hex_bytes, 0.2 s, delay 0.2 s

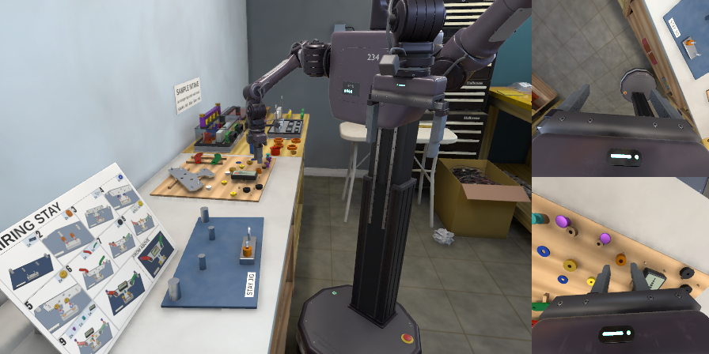R -42 506 1413, 1 100 0, 33 0 -94, 36. L 245 193 616, 0 100 0, -67 0 74, 110. Base. Camera 1441, -1 39 92, 100 2 0

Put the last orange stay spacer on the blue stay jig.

80480A8EC8107F77F2AC1800800800800800800000800800800
